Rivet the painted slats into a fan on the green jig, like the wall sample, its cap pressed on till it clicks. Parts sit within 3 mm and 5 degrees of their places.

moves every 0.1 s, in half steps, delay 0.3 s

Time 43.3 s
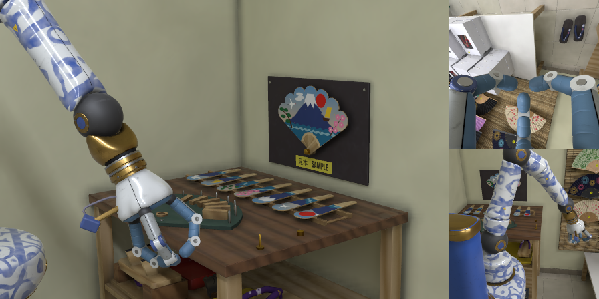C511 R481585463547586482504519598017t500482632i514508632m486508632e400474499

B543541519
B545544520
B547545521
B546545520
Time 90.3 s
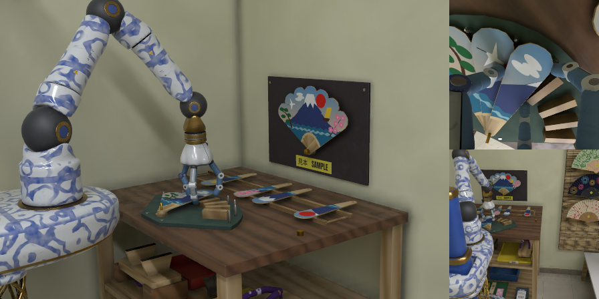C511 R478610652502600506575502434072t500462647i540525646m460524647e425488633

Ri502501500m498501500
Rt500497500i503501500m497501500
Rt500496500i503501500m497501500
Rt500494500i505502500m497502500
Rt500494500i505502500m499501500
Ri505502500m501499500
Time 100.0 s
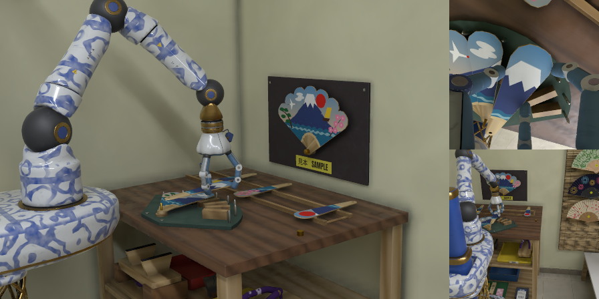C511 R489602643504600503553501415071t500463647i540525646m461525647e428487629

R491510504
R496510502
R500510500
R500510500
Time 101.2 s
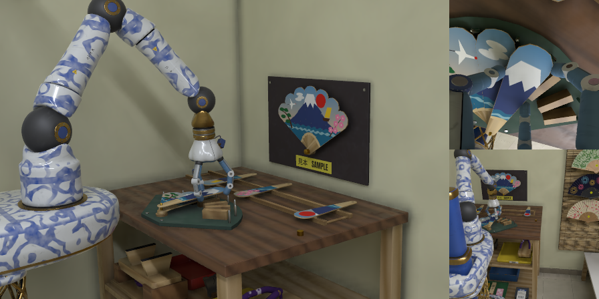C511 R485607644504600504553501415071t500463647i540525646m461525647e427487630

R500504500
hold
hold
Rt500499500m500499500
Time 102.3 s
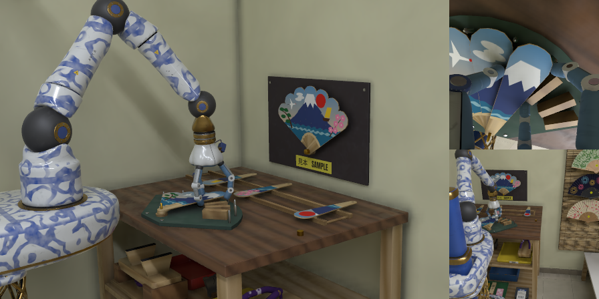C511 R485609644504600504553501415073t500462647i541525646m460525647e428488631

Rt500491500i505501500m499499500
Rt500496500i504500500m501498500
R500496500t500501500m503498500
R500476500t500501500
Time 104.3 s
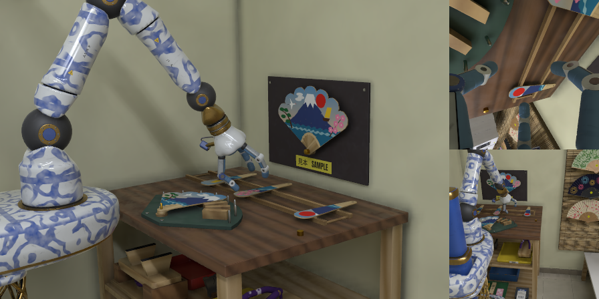C511 R515593631548586518577449539081t500451647i542524646m458525647e433480603

R557514477459428515500e562542492
R554516480462428522500e569554485
R553518481466428527500
R554518478473428528500
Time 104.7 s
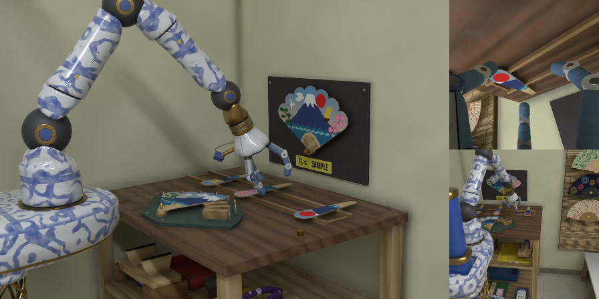C511 R527595626540591513540470586081t500451647i542524646m458525647e444485600

R554518478479428528500
R550516480485430526500
R543514484489438522500
R525508492496464510500
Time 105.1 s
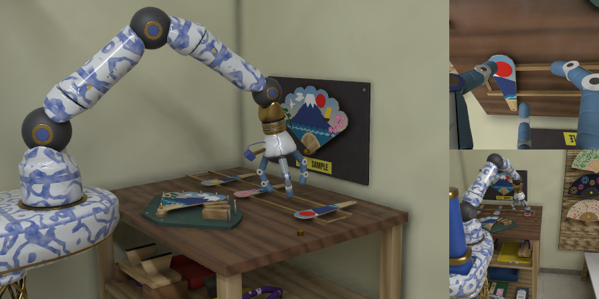C511 R538599621517599504490497599081t500451647i542524646m458525647e460500596

R507502497499488503500
hold
hold
hold
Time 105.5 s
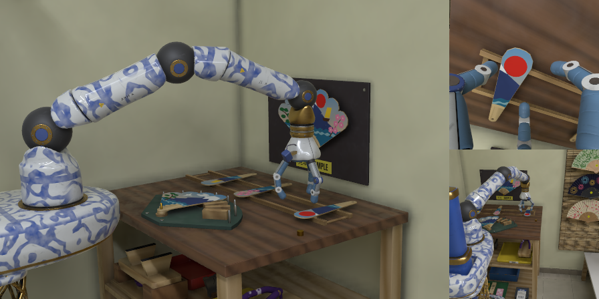C511 R546602618500600500450500587081t500451647i542524646m458525647e471518595

hold
hold
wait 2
R509512505t500501500i498499500m502498500
R517528510499500498500t500505499i493496499m506496499
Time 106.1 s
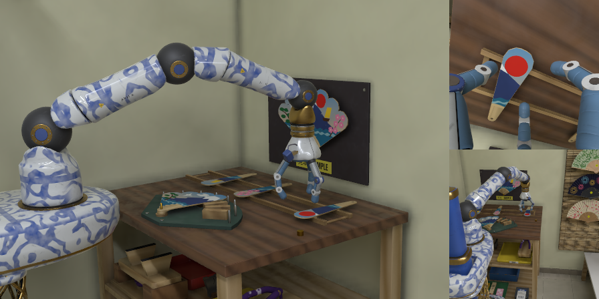C511 R546602618500600500449500586081t500451647i542524646m458525647e471518596

R522536512499498498500t500501500i499499500m501499500
R522534511499498498500t500505499i494497499m506497499
R516530507t500499500i502501500m499501500
R508524503t500499500m498501500
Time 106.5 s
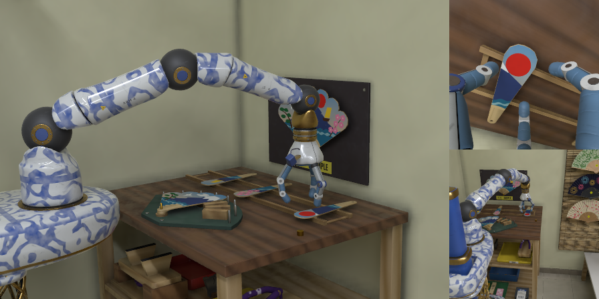C511 R549606619500600499449501586074t500454646i538522646m461522646e473521597

R503518501
R503516501
hold
hold
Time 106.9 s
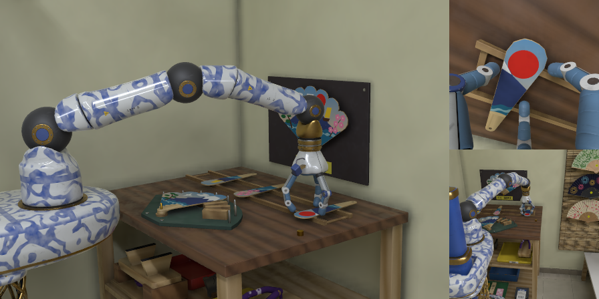C511 R552612620501600499448501586075t500454646i539523646m461523646e475529599

R499498498
hold
hold
hold
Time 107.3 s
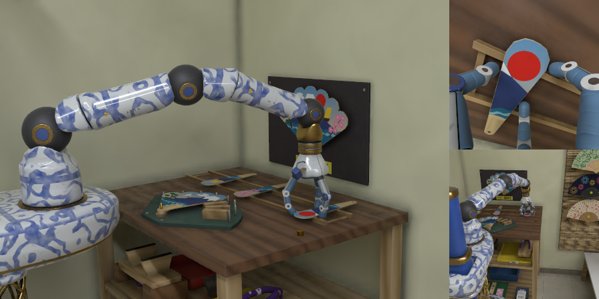C511 R552614621501600499449501586076t500454646i540523646m460523646e476531599

Rt500505500
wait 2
Rt500504500
Rt500504500
hold
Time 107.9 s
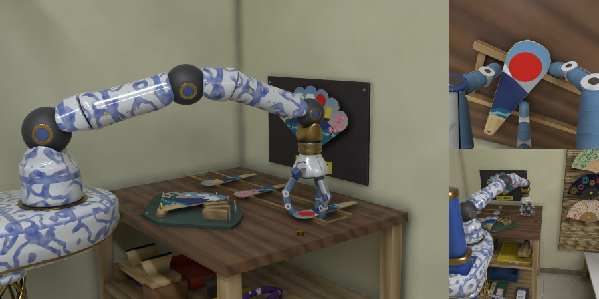C511 R552614620501600499449501586073t500458646i540523646m460523646e476530599

Rt500504500
Rt500504500
Rt500504500
Rt500505499
hold
Rt500505499
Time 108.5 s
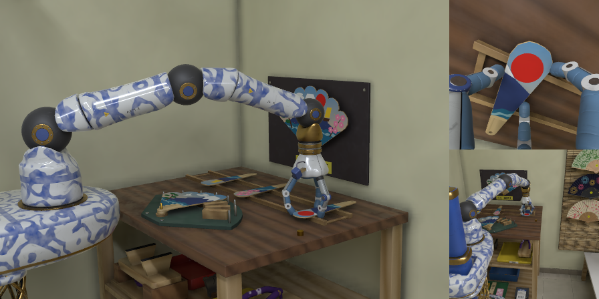C511 R552614620501600499449501586072t500462647i540525646m460524646e476530599

hold
R498490501
R496476500
R485464500
R474458500
R468456500
R468460502
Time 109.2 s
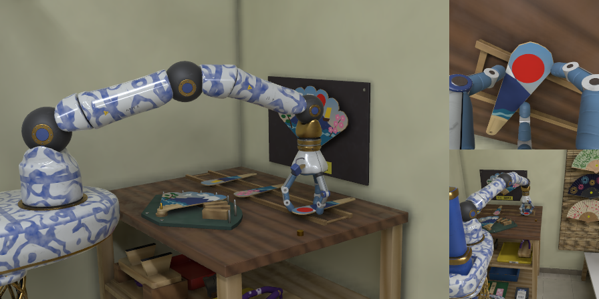C511 R551610620501600499449501586072t500463647i540525646m460525646e475529599

R479476502
hold
hold
hold
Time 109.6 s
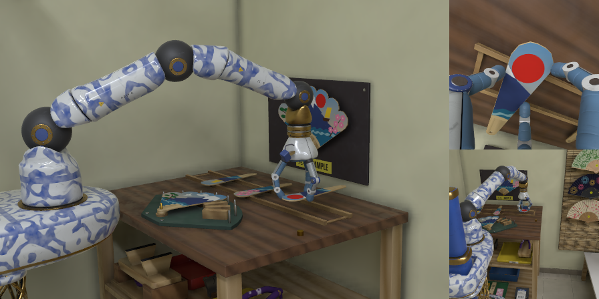C511 R544602621502600499449502586072t500463647i540525646m460525646e471516597

hold
hold
R486494502502534499500
R470490506502568499500
R462488507502580499500
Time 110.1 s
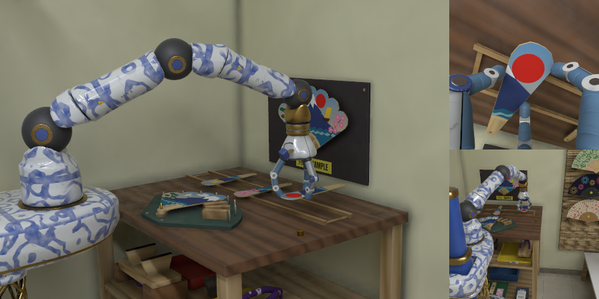C511 R544602621501600499449501586072t500463647i540525646m460525646e470515597

R460488508502582499500
R462488507503582501500
R462490507503582501500
R462492507503582501500
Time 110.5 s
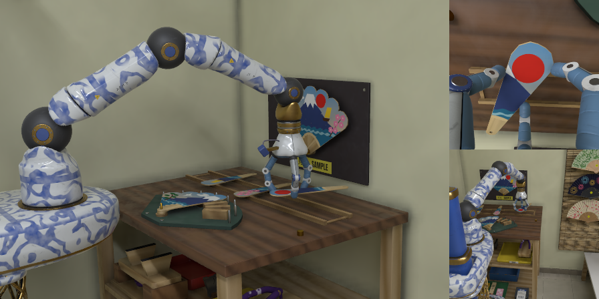C511 R538600622502600500494500600072t500463647i540525646m460525646e466509598

R462492507503582501500
R460494508501582502500
R460498508502582504500
R460498508503584503500
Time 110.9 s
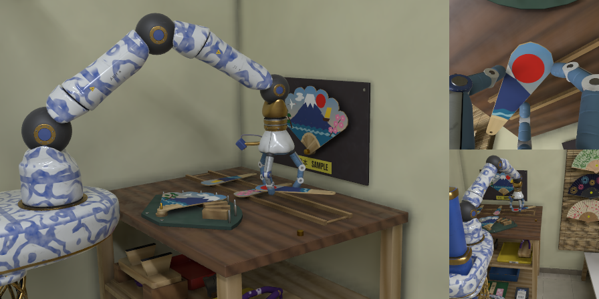C511 R529598624502600501554498584072t500463647i540525646m460525646e460501602

R461498505503582501500
R462500507501582502500
R462502507502582504500
R462504507502582504500
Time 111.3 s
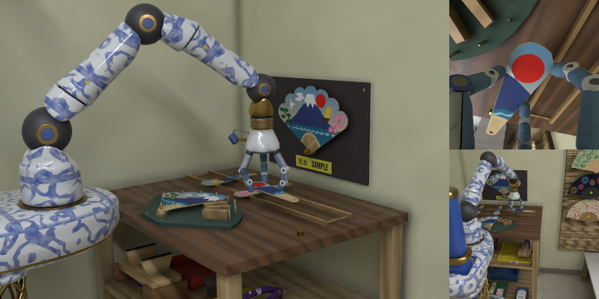C511 R521598625502600503593498536072t500463647i540525646m460525646e453495606

R460504508501582502500
R460504508501582502500
R460508508503582503500
R462510507503584503500
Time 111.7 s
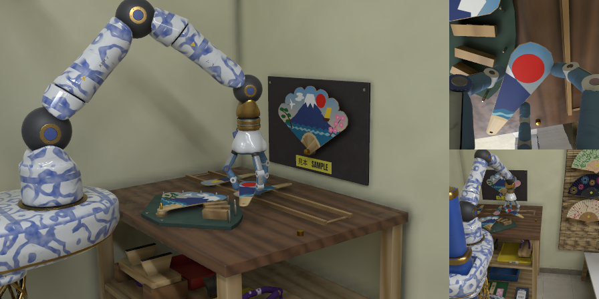C511 R512598627501600503597500475072t500463647i540525646m460525646e447491611

R462510507502582504500
R462508507502580504500
R467506505502574504500
R479504502501546502500
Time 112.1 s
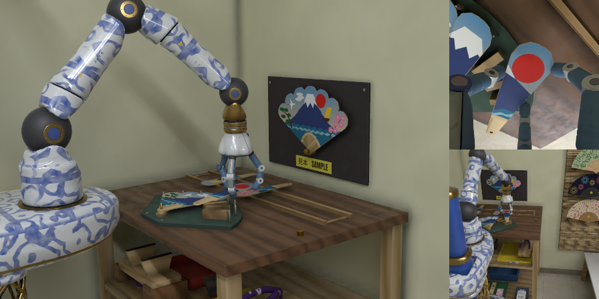C511 R504600629502600504563502423072t500463647i540525646m460525646e441488615

R492502501500516500500
hold
hold
hold
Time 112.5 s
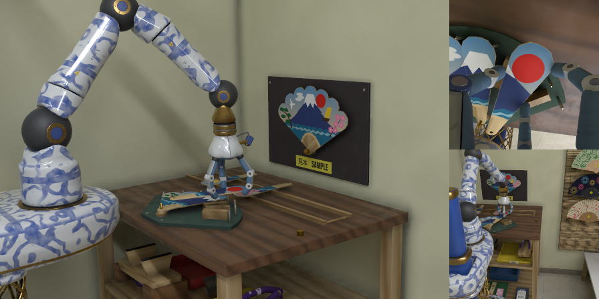C511 R498602630502600505526505403072t500463647i540525646m460525646e437486619

hold
hold
R502502499
hold
R500500500
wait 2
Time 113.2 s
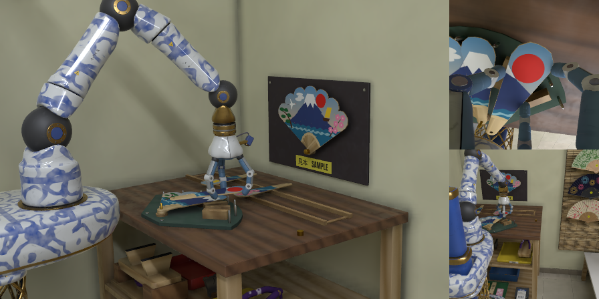C511 R498602630502600505526504403072t500463647i540525646m460525646e437487619

R489502505
R478504509503500501500
R472504511
R474504511501502502500
R475504512501502502500
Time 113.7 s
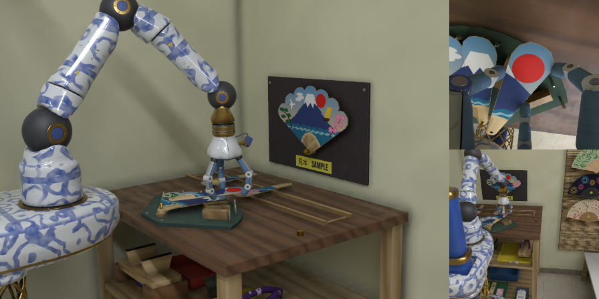C511 R496602631502600505526505403072t500463647i540525646m460525646e436486619

R477506512503500501500
R481508508503500501500
R491508504
R496508502
